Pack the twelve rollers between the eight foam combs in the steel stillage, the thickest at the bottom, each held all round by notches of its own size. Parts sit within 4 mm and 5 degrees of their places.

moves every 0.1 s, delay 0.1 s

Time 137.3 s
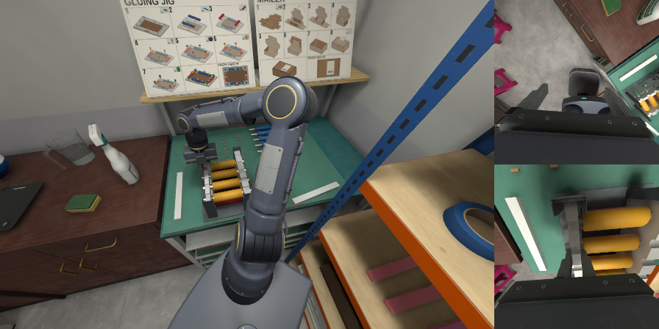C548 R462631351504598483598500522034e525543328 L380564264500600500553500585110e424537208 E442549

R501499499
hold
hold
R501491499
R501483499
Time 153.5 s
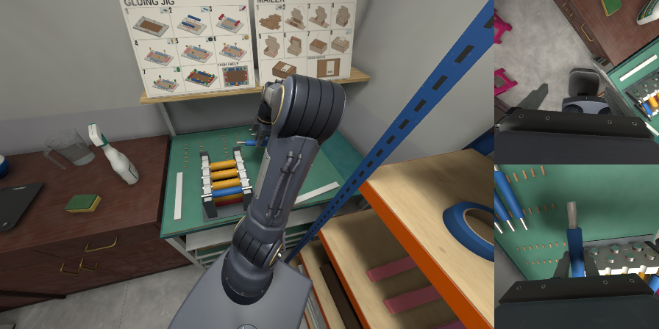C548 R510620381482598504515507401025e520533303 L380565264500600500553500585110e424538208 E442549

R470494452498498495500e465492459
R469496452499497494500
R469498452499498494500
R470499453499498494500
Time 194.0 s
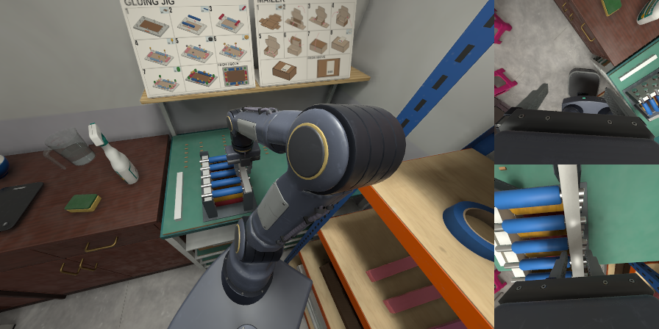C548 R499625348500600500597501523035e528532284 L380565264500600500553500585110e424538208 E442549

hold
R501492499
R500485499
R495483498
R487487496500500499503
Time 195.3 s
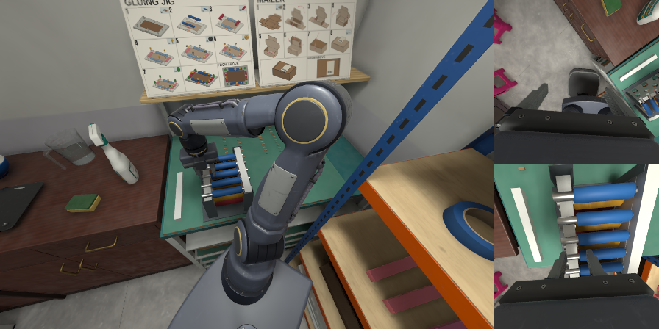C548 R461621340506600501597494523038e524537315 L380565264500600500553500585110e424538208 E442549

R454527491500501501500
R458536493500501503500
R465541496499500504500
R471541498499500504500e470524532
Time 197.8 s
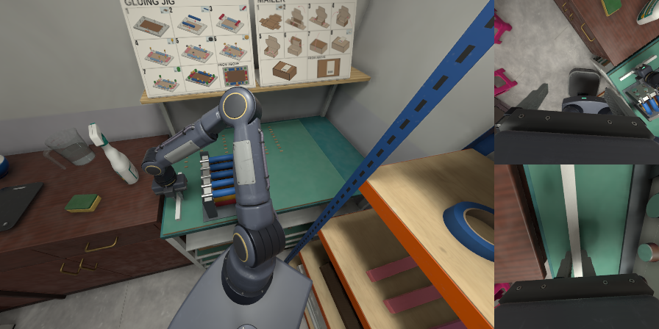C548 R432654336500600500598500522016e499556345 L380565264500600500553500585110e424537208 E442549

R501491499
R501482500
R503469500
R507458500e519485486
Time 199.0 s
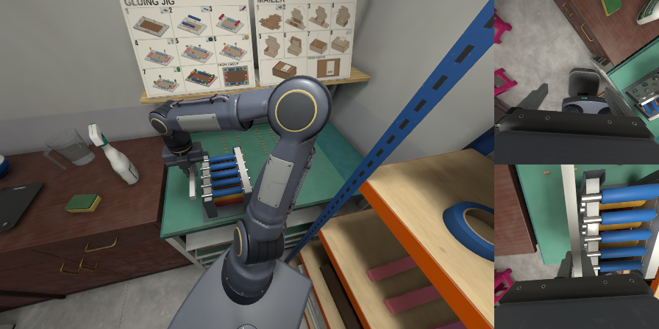C548 R458615340500600500598500522016e526535308 L380565264500600500553500585110e424537208 E442549

R523499503
R511506501
R504506500
hold
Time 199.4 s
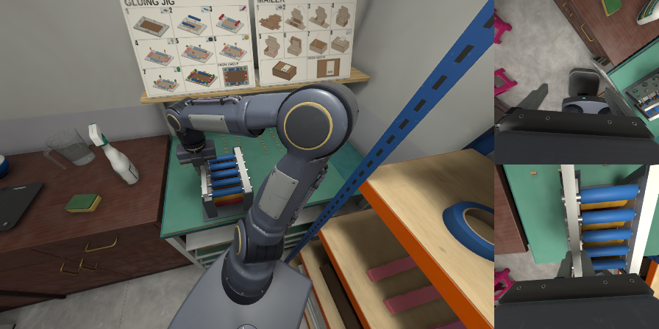C548 R464616341500600500598500522016e528534301 L380565264500600500553500585110e424538208 E442549

R501500499
hold
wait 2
R500505500
R501511500
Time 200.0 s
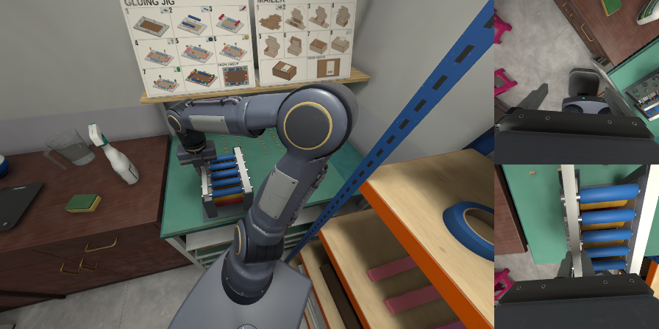C548 R464617341500600500598500522016e528534302 L380565264500600500553500585110e424537208 E442549

R501514499
R501513499
R501512499
R501511499500500500519
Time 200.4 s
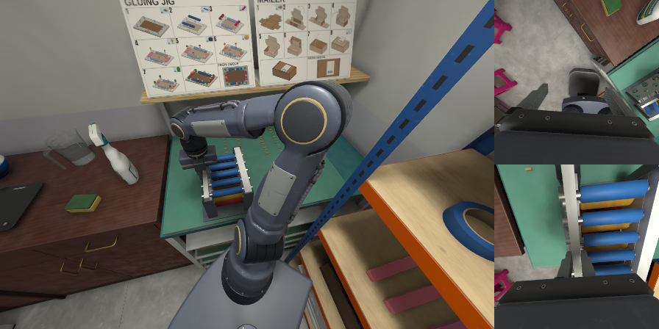C548 R465623341500600500598500522016e527534304 L380565264500600500553500585110e424537208 E442549

R500506499
hold
hold
hold
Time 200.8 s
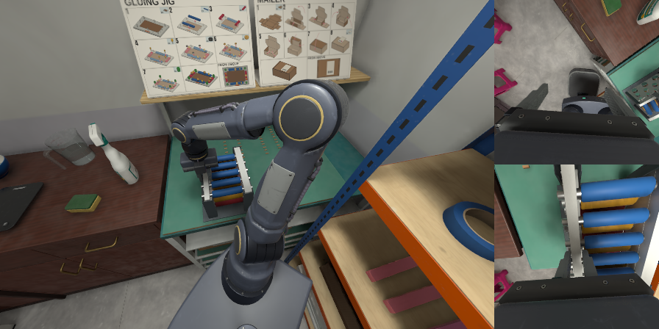C548 R464625341500600500598500522035e527534306 L380565264500600500553500585110e424537208 E442549

hold
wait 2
R501493500
R501485500
R501475499
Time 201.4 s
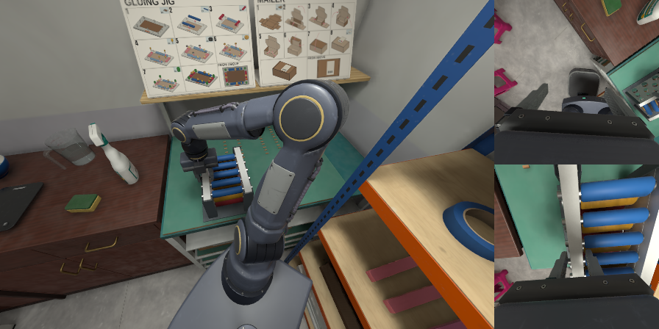C548 R464622341500600500598500522035e527534304 L380565264500600500553500585110e424537208 E442549

R501467499500500500535
R501463499
R500464499
R500472499
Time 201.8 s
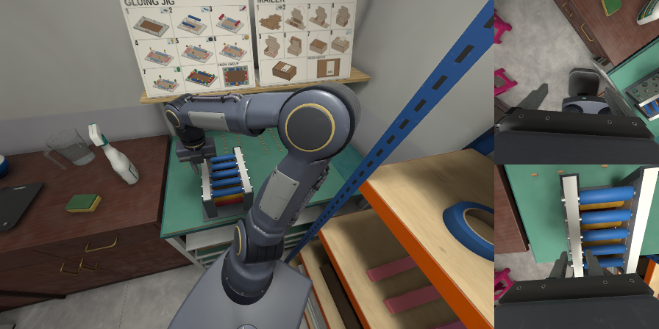C548 R465609341500600500598500522035e528533298 L380565264500600500553500585110e424537208 E442549

R501482499
R501491500
hold
hold
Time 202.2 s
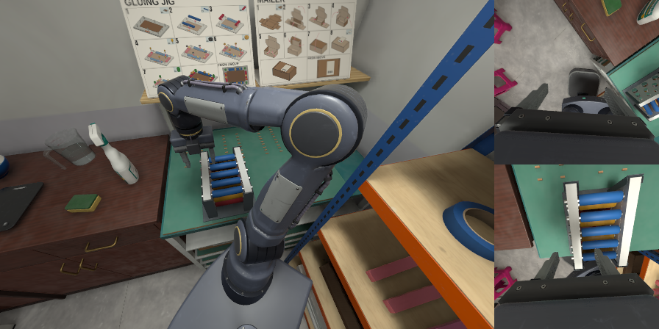C548 R464603341500600500598500522070e529533298 L380565264500600500553500585110e424537208 E442549

hold
hold
hold
hold
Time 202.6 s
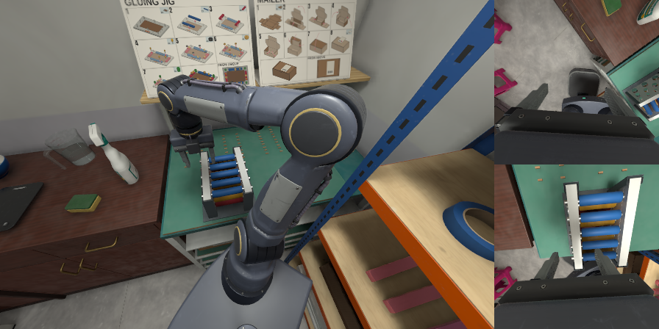C548 R464603341500600500598500522070e529533298 L380565264500600500553500585110e424537208 E442549

hold
hold
hold
hold
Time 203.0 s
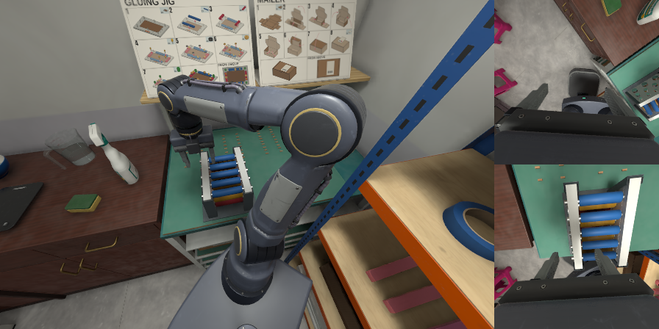C548 R464603341500600500598500522070e529533298 L380565264500600500553500585110e424537208 E442549

done
